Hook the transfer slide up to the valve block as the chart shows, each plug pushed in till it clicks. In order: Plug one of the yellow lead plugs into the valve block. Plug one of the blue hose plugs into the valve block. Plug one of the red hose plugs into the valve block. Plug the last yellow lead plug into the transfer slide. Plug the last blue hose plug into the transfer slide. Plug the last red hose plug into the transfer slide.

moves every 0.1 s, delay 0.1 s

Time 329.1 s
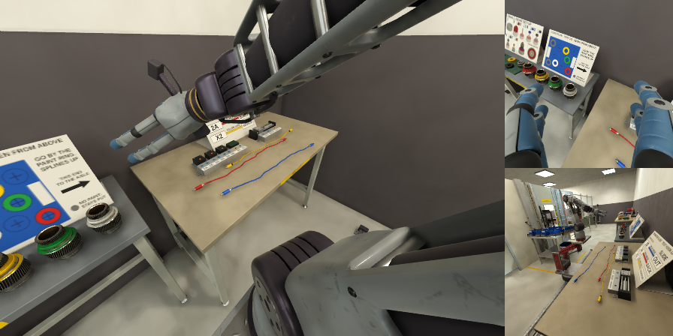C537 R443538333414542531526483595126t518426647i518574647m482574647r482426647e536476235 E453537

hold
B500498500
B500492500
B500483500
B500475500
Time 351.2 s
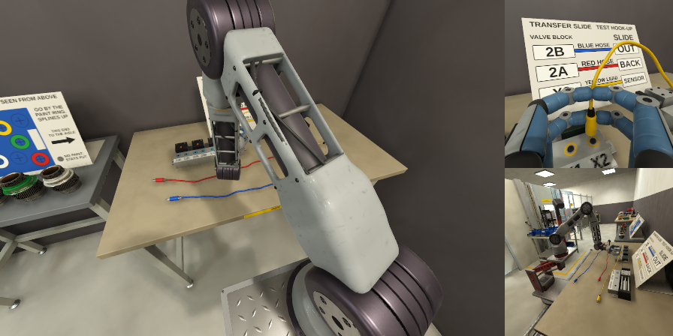C546 R481605408502504600600500498000t518498629i518511629m482515628r482490628e491509328 E483546

R501510502503500498500
R501508502503500498500
R500508502
R500506501
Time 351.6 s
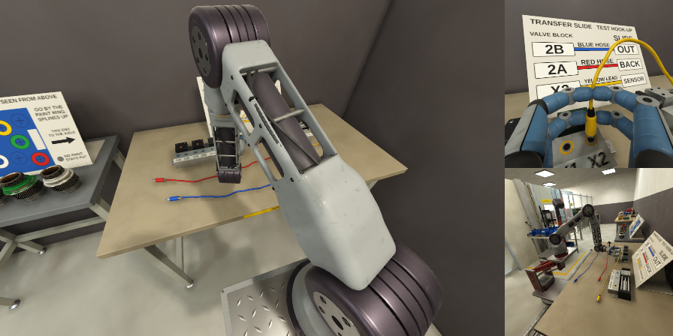C546 R482608408503500600600497497000t518498629i518511629m482515628r482490628e490514331 E483546

R500506500
R500505500
R500503500
R500502500
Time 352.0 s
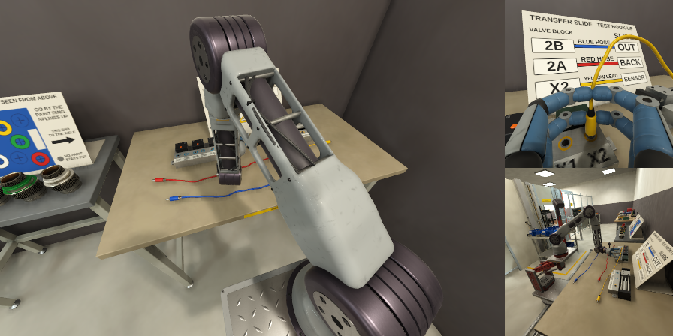C546 R482610409503499600600497497000t518498629i518511629m482515628r482490628e489517333 E483546

hold
hold
R500502500
R500503500499500501500
R500505500
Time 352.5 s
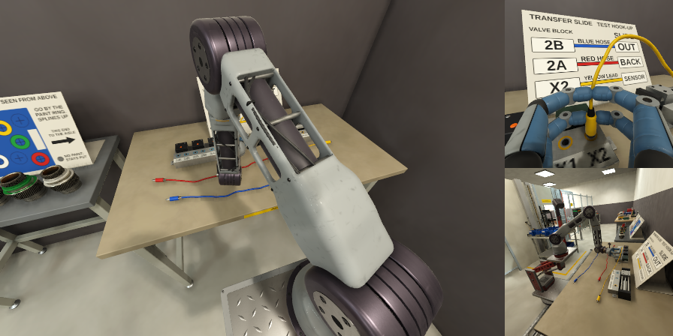C546 R482611409503499600600497497000t518498629i518511629m482515628r482490628e489517333 E483546

R500507499
R500508499
R500509500
R500511500
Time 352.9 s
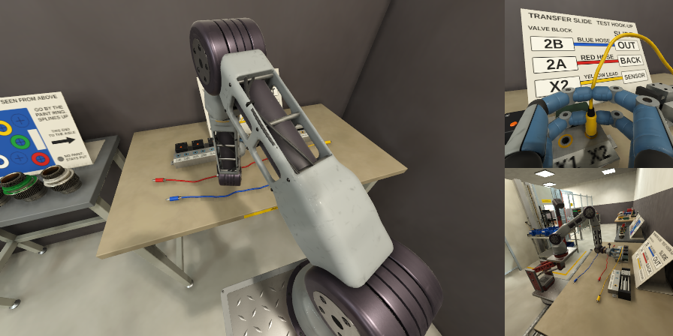C546 R482612409503500600600498497000t518498629i518511629m482515628r482490628e488518333 E483546

R500510500
hold
Rm500470479
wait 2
R500505499
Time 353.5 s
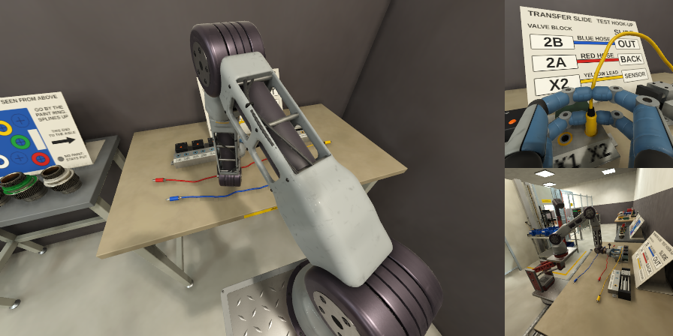C546 R482613409503500600600498497000t518498629i518511629m482515628r482490628e488519334 E483546

R500502499
R500500500
R500498500
R500497500
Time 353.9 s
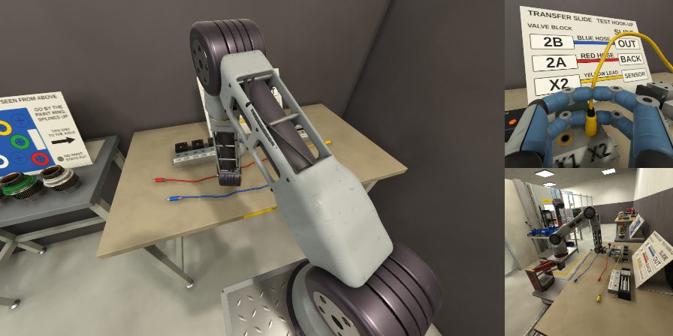C546 R482612409503500600600498497000t518498629i518511629m482515628r482490628e488518333 E483546

hold
hold
R500500500t500516486i500472478m500472481r500526480
R500501500t500503495i500485491m500484492r500513492
Rt500487501i500503500m500500501r500496501
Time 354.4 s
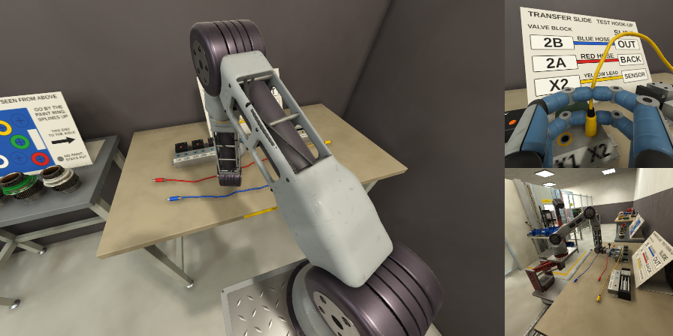C546 R482612409503500600600498497000t518498629i518511629m482515628r482490628e488518333 E483546

Rt500481503i500510502m500506503r500489503
R499501500t500481502i500513502m500507502r500488502
Rt500489501i500511502m500507502r500489502
R500501500t500497500i500504501m500503501r500496501
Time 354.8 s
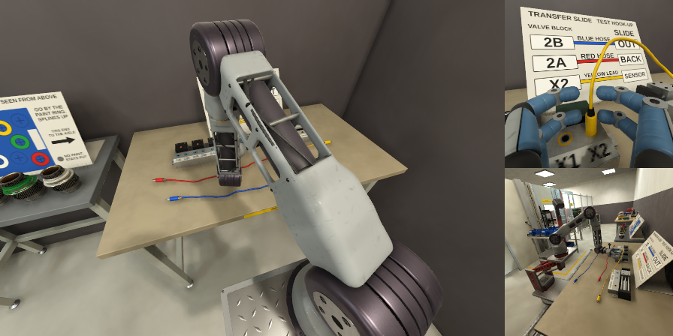C546 R482612409502500600600498498024t518479631i518519630m482520630r482480630e488518333 E483546

R500500498t500501500
R500499487t500502500i500499500m500499500r500502500
R500495475500501500500
R499486465498503498500
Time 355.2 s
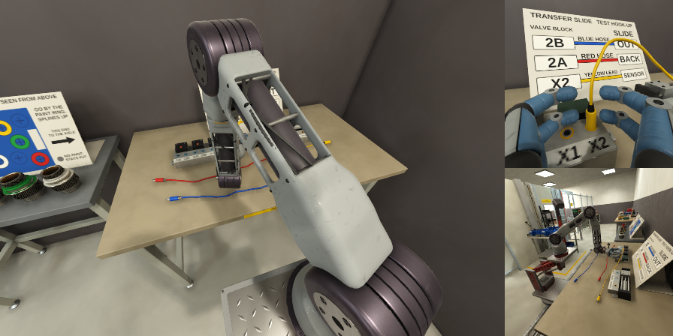C546 R482612406502500600600498498027t518478631i518521631m482522631r482478631e487518332 E483546

R497476460496505497500
R494470458495509498500
R490469458494513499500
R486472459492515502500
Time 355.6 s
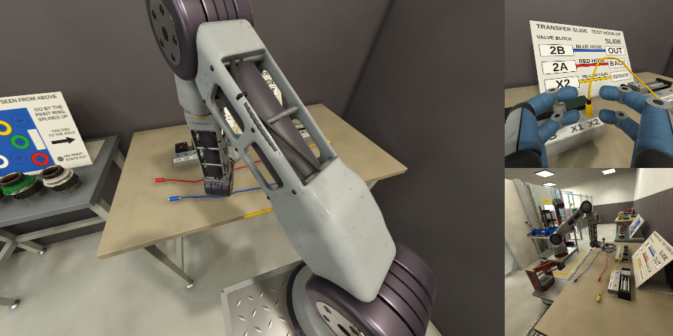C546 R480602388512505599599494488026t518479631i518521631m482521631r482479631e483506319 E483546

R484477461491515505500
R485482465491515508500
R487486469490514510500
R488488474490513511500
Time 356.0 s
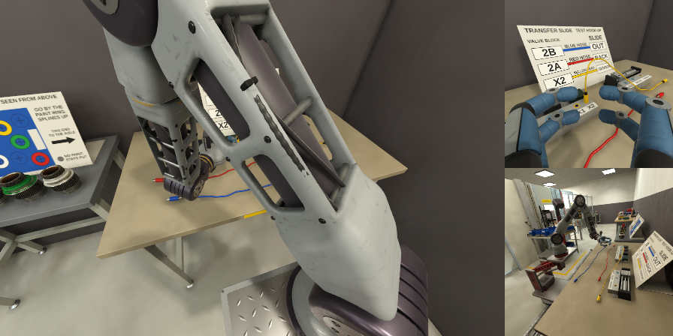C546 R474593372532519593595500468026t518479631i518521631m482521631r482479631e481492297 E483546

R489490477490512512500
R489492479489511513500
R490493480489510513500
R489495482490510513500
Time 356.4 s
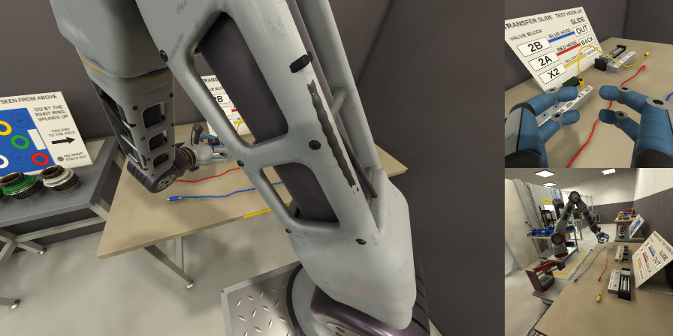C546 R470589361541540582587510451026t518479631i518521631m482521631r482479631e486484286 E483546

R489497483490509514500
R489498483489509514500
R488498484489508513500
R487501485489508513500
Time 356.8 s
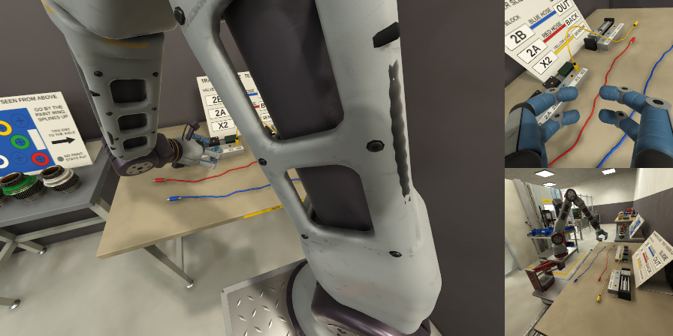C546 R465589353542560569576518438026t518479631i518521631m482521631r482479631e493479281 E483546

R486503485488508514500
R485504486488508514500
R484506488488508513500
R483509489488508513500
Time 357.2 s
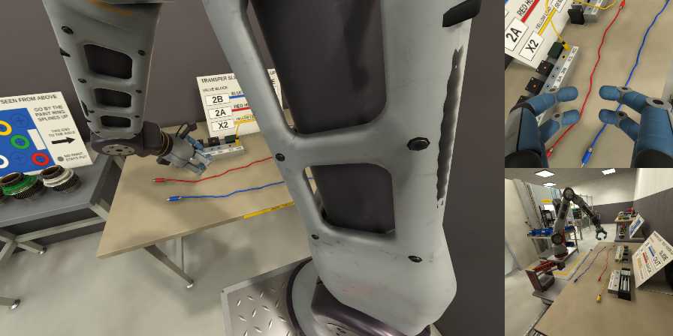C546 R458590346535578553564521426026t518479631i518521631m482521631r482479631e497476280 E483546

R482511490488508513500
R481513491489508513500
R480515492489508513500
R479517493488509513500
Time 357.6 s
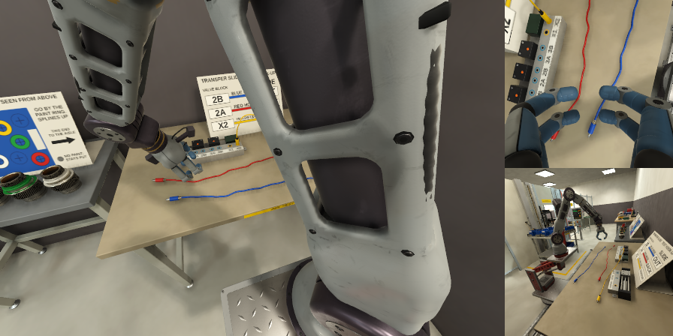C546 R451595342526589537552519417026t518479631i518521631m482521631r482479631e497477282 E483546

R478519494488509513500
R477522494489509513500
R477525493489510512500
R478529493489510510500
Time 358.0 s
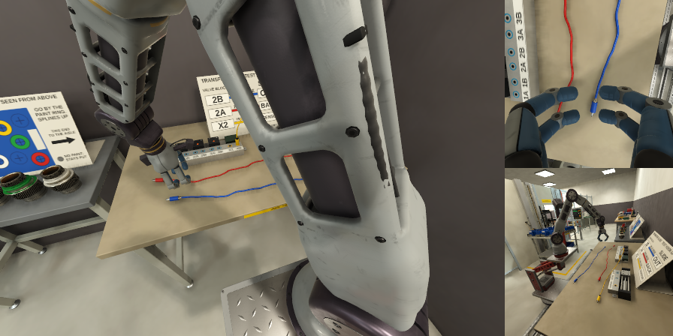C546 R440605338510598516535512407026t518479631i518521631m482521631r482479631e494480287 E483546

R483532494489509508500
R491530496491508506500
R497524498494506504500
R500513499497503502500
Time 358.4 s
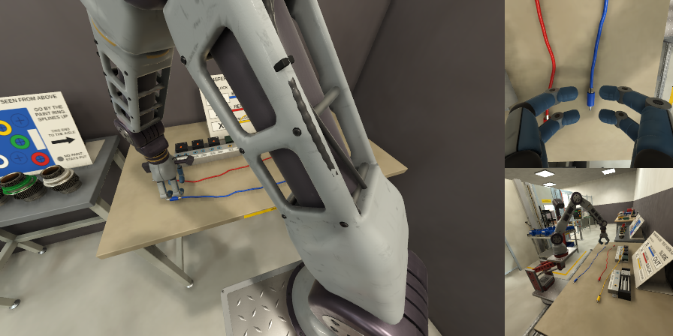C546 R433618335501600502521502402026t518479631i518521631m482521631r482479631e487486294 E483546

hold
R500500500
hold
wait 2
R501512499500501500500
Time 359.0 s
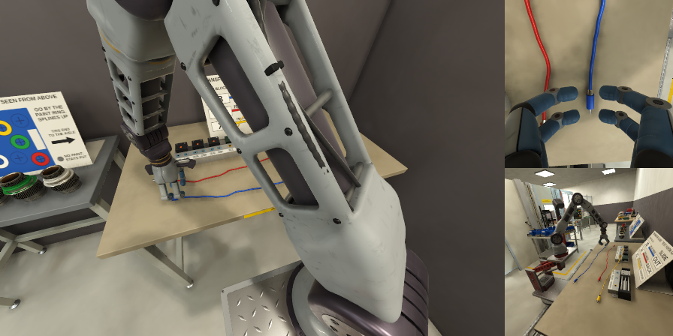C546 R433620335500600500520500402026t518479631i518521631m482521631r482479631e486488296 E483546

R502524498500502500500
R501527499
R501522499500501500500
R500517500
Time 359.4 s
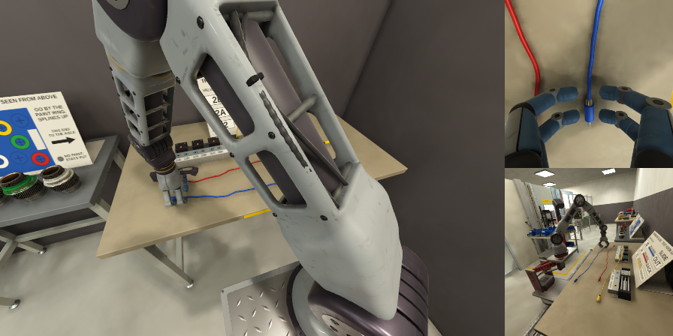C546 R434628335500600500518500402026t518479631i518521631m482521631r482479631e483491298 E483546

R500513500
R500507500
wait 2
Rt500502500i500497500m500497500r500503500
Rt500504500i500496500m500496500r500505500
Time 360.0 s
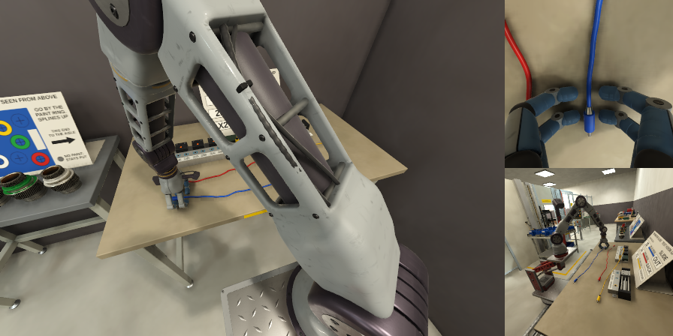C546 R434633335500600500517500402025t518479630i518521630m482521630r482479630e480494300 E483546

hold
Rt500503501i500496501m500496501r500504501
Rt500502501i500496501m500496501r500504501
Rt500502501i500496501m500496501r500504501
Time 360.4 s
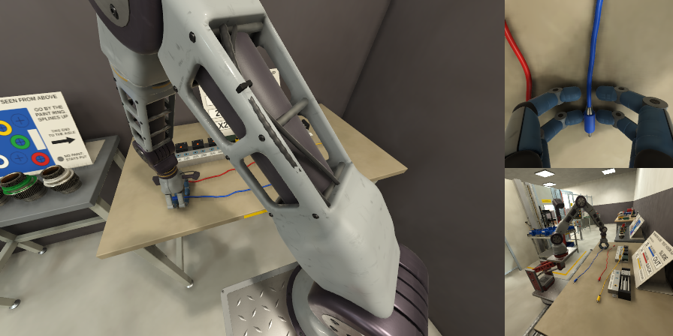C546 R434633335500600500517500402017t518483630i518516630m482516630r482484630e480494300 E483546

Rt500503501i500496501m500496501r500505501
Rt500503500i500496500m500501500r500499500
Rt500504500i500496500m500501500r500499500
Rt500504500i500495500
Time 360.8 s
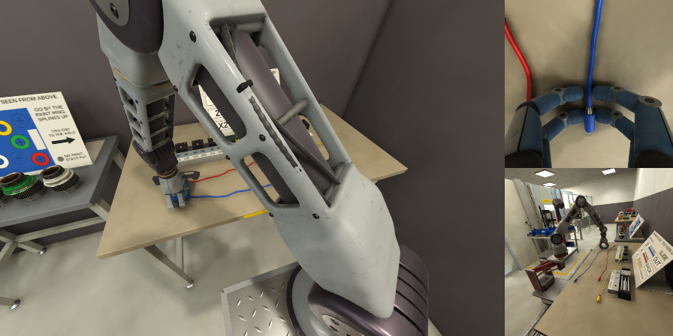C546 R434633335500600500517500402009t518486630i518512630m482515630r482486630e480494300 E483546

Ri500496501
Rt500503501i500496501
Rt500503501i500496501
Ri500496501
Rt500504500i500500501
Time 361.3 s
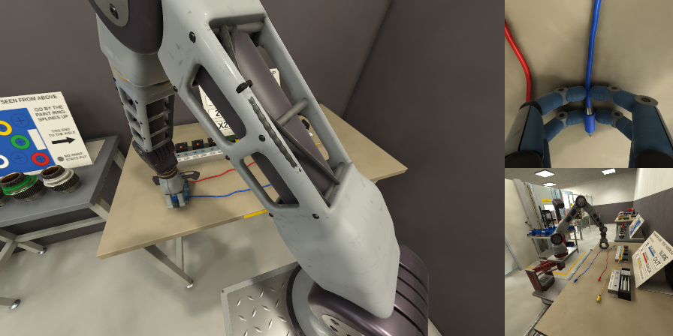C546 R434633335500600500517500402003t518490630i518509630m482516630r482485630e480494300 E483546

Rt500507495i500488492m500487493r500513493
Rt500515488i500476481m500475483r500525483
Rt500521482i500468471m500468474r500532473
Rt500520484i500469473m500470476r500530475
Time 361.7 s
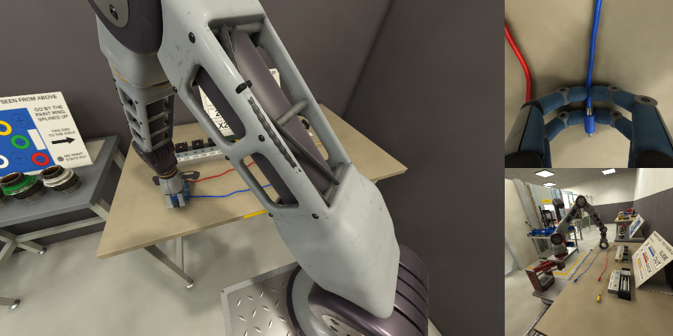C546 R434633335500600500517500402001t518491630i518509630m482514629r482487629e480494300 E483546

Ri500469475m500471478r500530477
Rm500472479
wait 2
R500489500500499500500
R500476500502497499500
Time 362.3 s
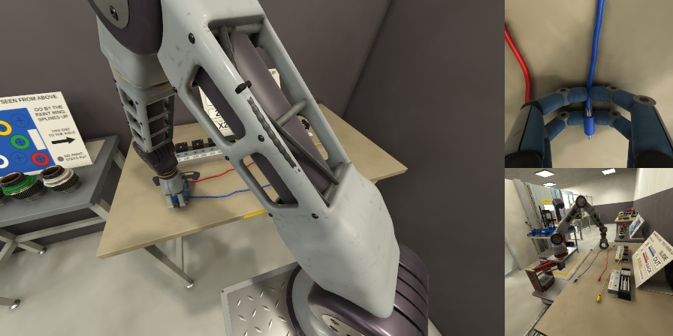C546 R434633335500600500517500402000t518492628i518508628m482512627r482488628e480494300 E483546

R501468503506492497500m500471479
R501469506508488494500
R502473511510487492500
R502478514511487491500
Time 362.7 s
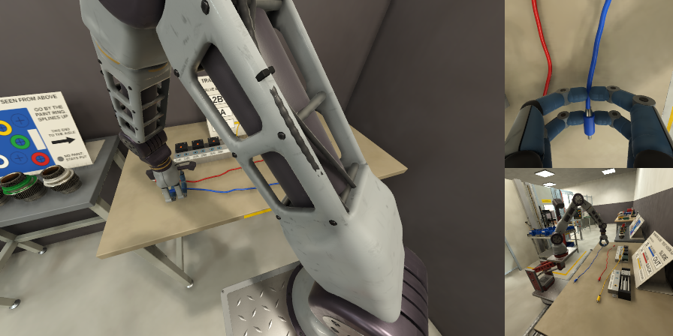C546 R434621336504600507528506404000t518492629i518507629m482512627r482488628e484488295 E483546

R503483517511488490500
R504485518511489489500
R504489518512490488500
R503491518512490488500
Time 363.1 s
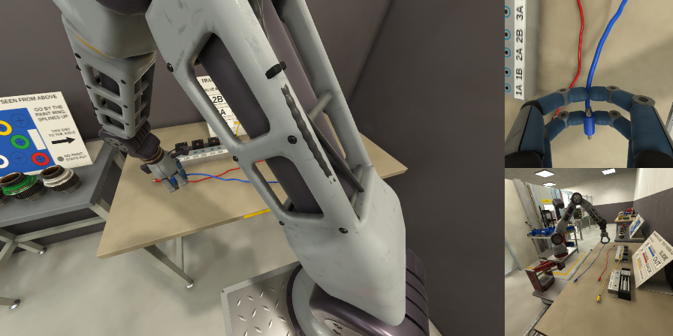C546 R436614343514596523545514412000t518492629i518507628m482512627r482488628e484487291 E483546

R503493517512490488500
R503494516512490489500t500520484
R503494515512491489500
R503494515512491488500
